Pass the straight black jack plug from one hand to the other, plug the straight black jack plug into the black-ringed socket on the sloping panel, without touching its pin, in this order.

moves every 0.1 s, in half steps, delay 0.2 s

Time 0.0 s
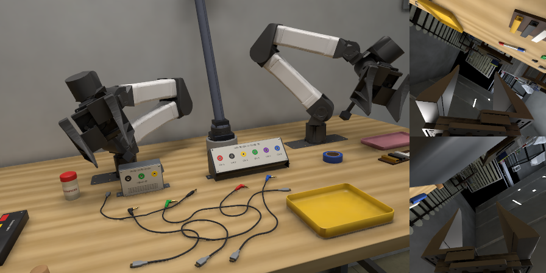C516 R445550399537518409587460528075 L604551437490535407596527500075

hold
R505498497508502497500 L488496495502504501500
R515496495521504491500 L469492489506508502500
R523496491533506489500 L443484483510516504500
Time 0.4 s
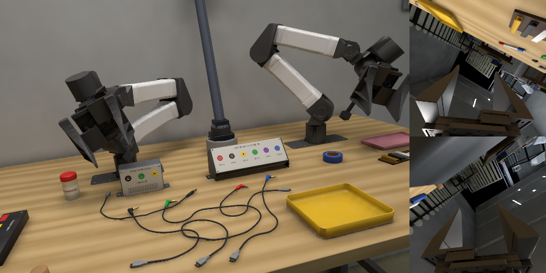C516 R446550399537518409587460528075 L604551437490535407596527500075

R531496492540506487500 L419476477515524505500
R535500496543508490500 L403470471518528507500
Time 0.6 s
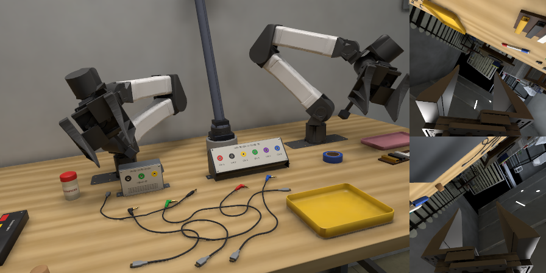C516 R447549398537524410586455523075 L601550436486537408596528497075

R538502502543510493500 L394470469519530509500
R543506505544510495500 L393472468522530508500
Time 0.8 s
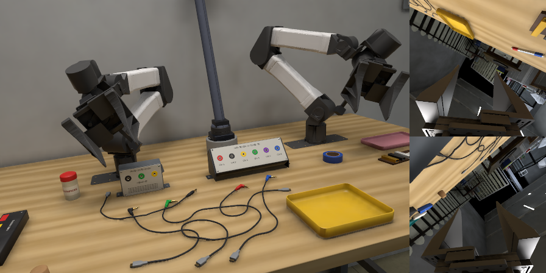C516 R450549397536534413585449516075 L593548433477540411595530489075

R545508510542510497500 L394470466522532508500
R546510511543512500500 L394468464520532507500
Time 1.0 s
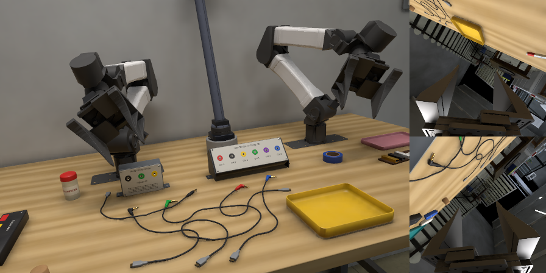C516 R454549398535545418584446506075 L583545430468544416593533482075

R549512514544512501460 L390468465520532507460
R549514516544512504460 L387468465520532507460
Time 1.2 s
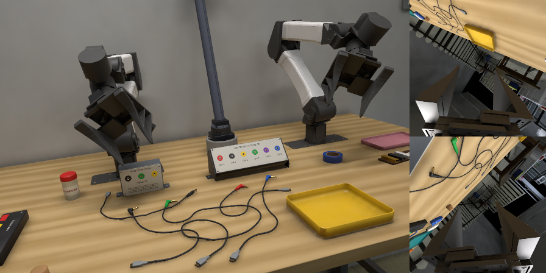C516 R458550398533555423584445496075 L573542426458549423589537475075

R550518519543512508460 L390468465520532507460
R548520521542514513475 L390468468520532507462
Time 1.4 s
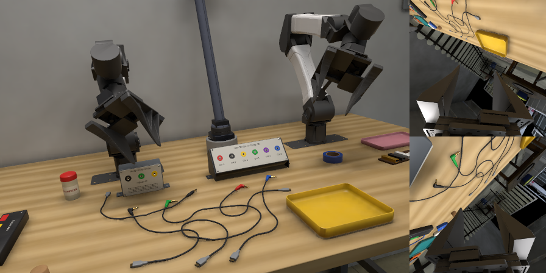C516 R463551399530565431583447486056 L563539423449552431585541468062

R547526522541514514500 L390466471520532507500
R543530527539514516500 L392466472522532506500
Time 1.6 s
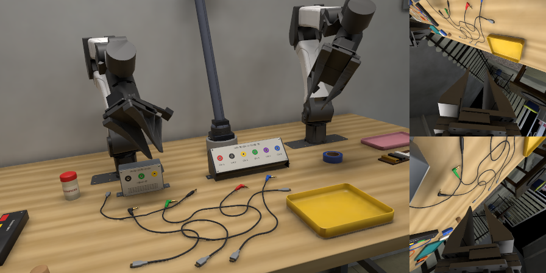C516 R468552401526575439584452476020 L553535419441554440580545461022

R538532530538512520500 L396464471523532507500
R533534532536512523500 L396466473522532508500
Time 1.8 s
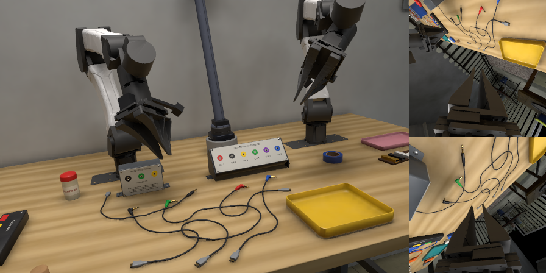C516 R472555403520583449585459467020 L542532416434556450575549456013

R532540533533512526500 L392468478522532508500
R525550535530512529500 L391470477522534508500
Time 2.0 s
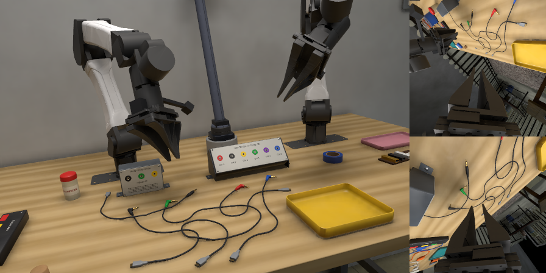C516 R476558406512590459586470459020 L533528413428558461569554452013

R517560536528512532500 L392470472520534507500
R508562528520510526500 L406474474519528506500
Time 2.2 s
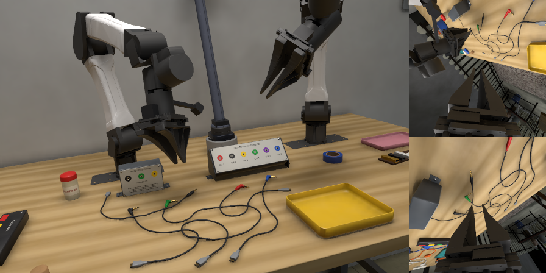C516 R479562409503595468587481454020 L523525411423558472562558448013

R501558517511506515500 L426480478515522505500
R498542506 L454490489511514502500
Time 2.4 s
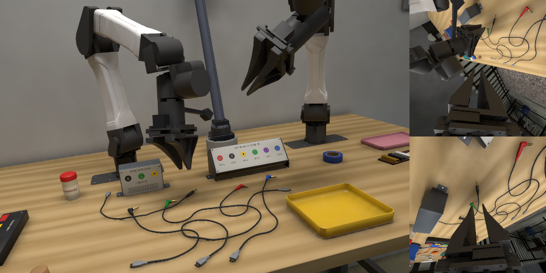C516 R480567413493597476586494450020 L513522408419557484555563445013

L477496496
R498508499 L492500501503504500500
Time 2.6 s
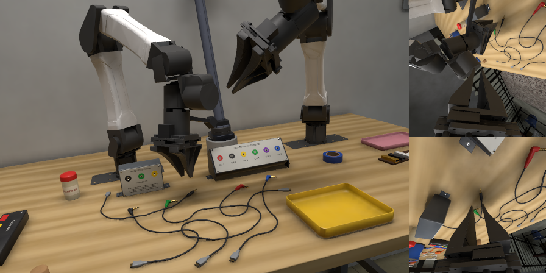C516 R480572414489597479586499448020 L507520406418556491551566445013

L499500502
hold
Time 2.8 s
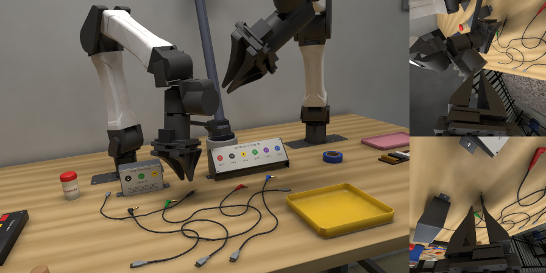C516 R480574414489597480586499448020 L505520405418556494550567445013

R504508495499506502500
R509518489497514503500
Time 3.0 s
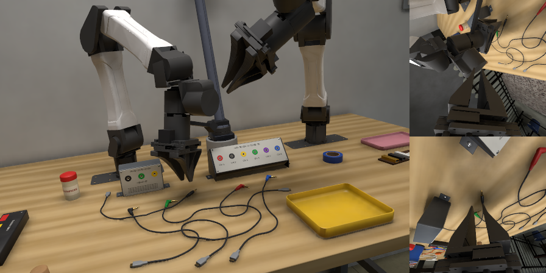C516 R480574414489597480586499448020 L505520405418556494550567445013

R510526488496518502500
R508530491497514500500
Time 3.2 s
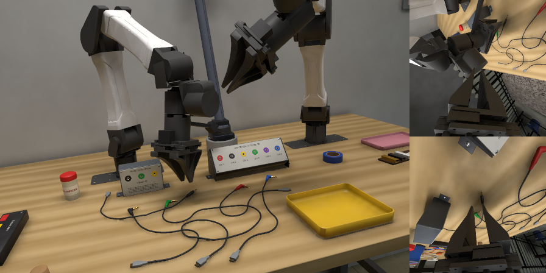C516 R480575414488597480585500447020 L505520405418556494550567445013

R502530494497510500500
R501526496
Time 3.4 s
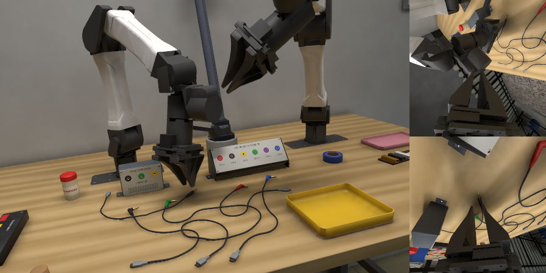C516 R481577413486597480582499442020 L505520405418556494550567445013

R500516497500502500500
hold
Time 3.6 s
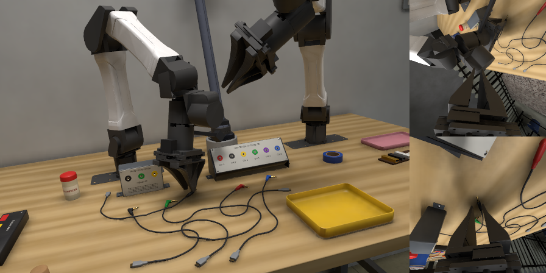C516 R482580413486597480580499440020 L505520405418556494550567445013

R500504500
R500502500500500500496
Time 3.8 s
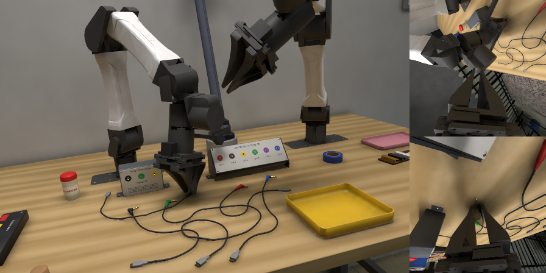C516 R482581412485597480580499440020 L505520405418556494550567445013

hold
R499502502500500500496
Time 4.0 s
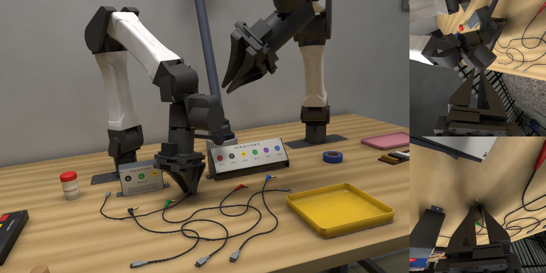C516 R482582412485597480580499440020 L505520405418556494550567445013

hold
R497502500500500500497
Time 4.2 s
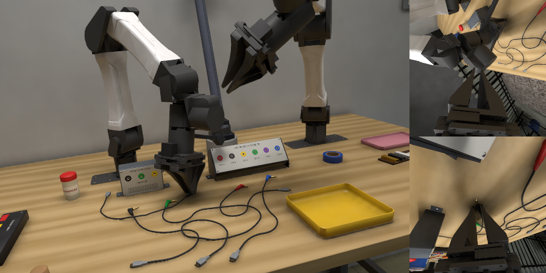C516 R482582412486597480580499440012 L505520405418556494550567445013

hold
R499502502502500501497
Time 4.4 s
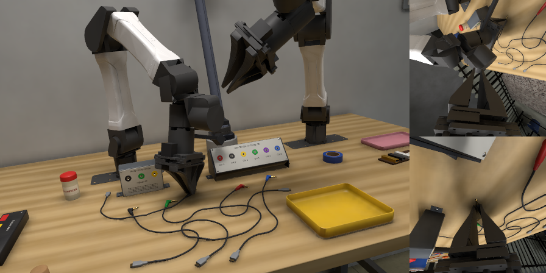C516 R482582412486597479580499440008 L505520405418556494550567445013

hold
hold
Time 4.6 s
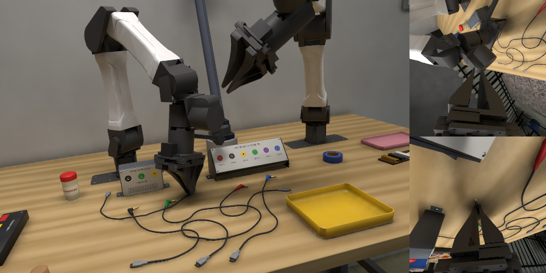C516 R482582412486597479580499440007 L505520405418556494550567445013

hold
R496484499 L496500502
R493466496499498502500 L492502501
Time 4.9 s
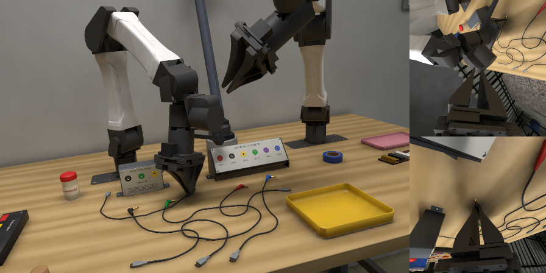C516 R482582412486597480580499440007 L505520405418556494550567445013

R487446491492488501500 L487504497502502501500
R479438487484476500500 L483506496
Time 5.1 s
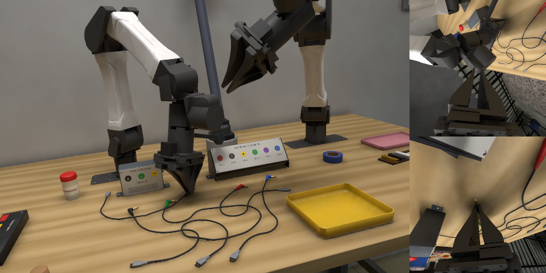C516 R481580412485597480580500439007 L505520405418556494550567445013

R473440485480468501500 L478506494500502503500
R470442482477464502500 L476504495
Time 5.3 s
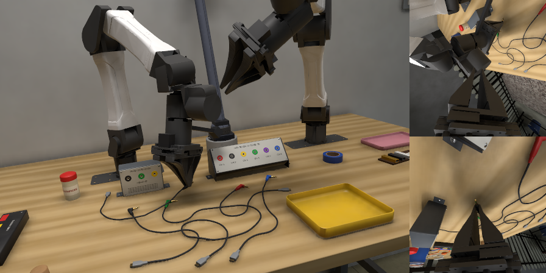C516 R480575411487596476582497443007 L504521405418556495549567445013

R469444481477464502500 L474504493
R469446481475464502500 L474506493499502502500
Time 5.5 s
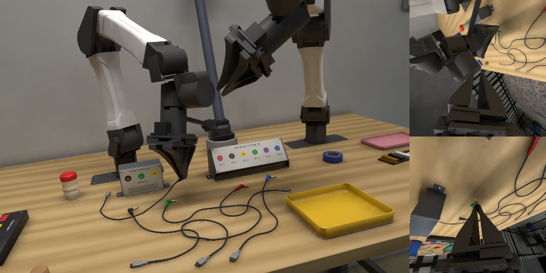C516 R478569410490594469588494452007 L502521405417556495549567445013

R469450481475464502500 L472510492
R470454482475464502500 L471510494
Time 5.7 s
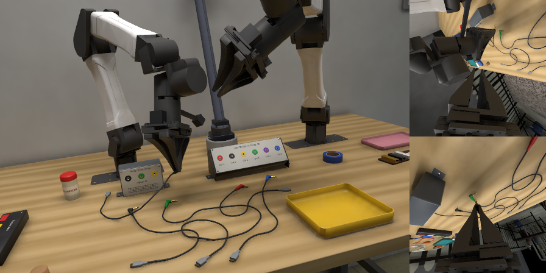C516 R475564408494592461593491463007 L500522404417555496548568444013

R478458483477464502500 L471510494502500501500
R483462486476464500500 L474510493
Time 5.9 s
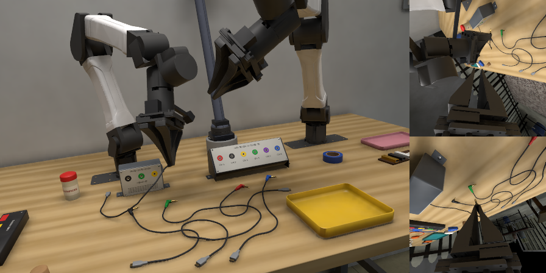C516 R473560406499588453596488475007 L497523404417555496547568444013

R488464487476462500500 L475512492499502502500
R491466489476462500500 L475512492
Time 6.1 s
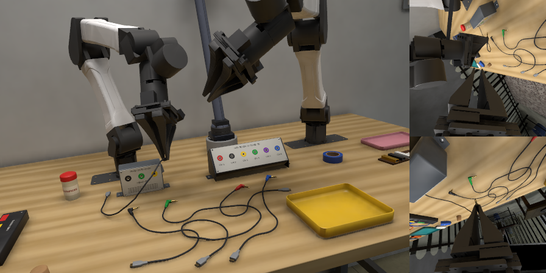C516 R470556405504585447598487487007 L495523403416555497547568444013

R494468489476462500500 L475512492
R494470489476464500500 L477510493
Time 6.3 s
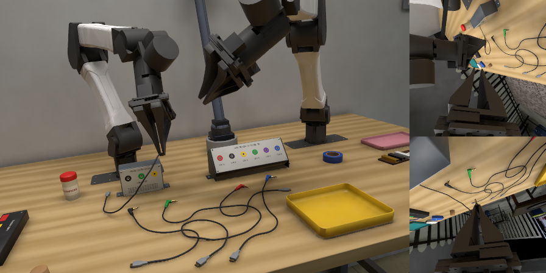C516 R469553404511580442599487500007 L492524403416554497546568443013

R495470490476464500500 L477512493
R499472492476464500500 L478514494502500501500
